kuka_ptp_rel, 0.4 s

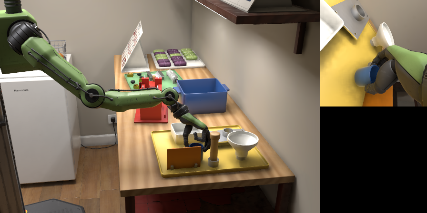R joints 40 34 50 -59 2, 602 -578 62, -17 -38 -91, 91 -42 0, 48, tips 15 13 124, 24 77 125, 6 76 125, -10 40 63. Torso joints 764. Base. Camera 10 -1618 763, 36 84 -40, 92 -39 -1

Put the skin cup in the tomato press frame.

PTP_REL {A1 -2.29, A2 1.76, A3 16.69, A4 -16.32, A5 -2.44}
GRIP(33.4)
SET_index({index_x 0.1, index_y -0.9, index_z 0.0})
SET_middle({middle_x 0.4, middle_y -0.9, middle_z -0.2})
SET_ring({ring_x 0.0, ring_y 0.5, ring_z -3.2})
